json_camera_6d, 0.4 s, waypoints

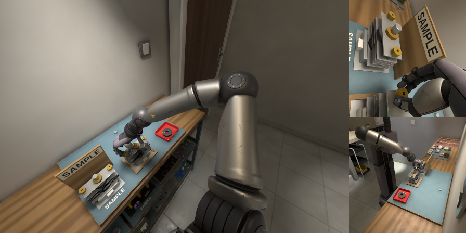R -202 152 524, 0 74 67, -99 10 -12, 11, tips 11 27 104, 20 49 105, 5 53 105, -8 36 47. Base. Camera 584, 0 -74 -67
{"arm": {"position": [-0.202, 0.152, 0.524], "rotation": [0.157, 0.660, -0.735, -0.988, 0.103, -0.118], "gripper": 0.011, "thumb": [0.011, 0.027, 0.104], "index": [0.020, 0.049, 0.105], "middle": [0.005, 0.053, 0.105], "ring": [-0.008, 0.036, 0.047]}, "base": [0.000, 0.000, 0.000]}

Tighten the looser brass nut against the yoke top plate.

{"arm": {"position": [-0.203, 0.145, 0.518], "rotation": [0.156, 0.660, -0.735, -0.988, 0.102, -0.118], "gripper": 0.014, "thumb": [0.012, 0.024, 0.104], "index": [0.020, 0.052, 0.105], "middle": [0.005, 0.055, 0.105], "ring": [-0.008, 0.035, 0.047]}, "base": [0.000, 0.000, 0.000]}
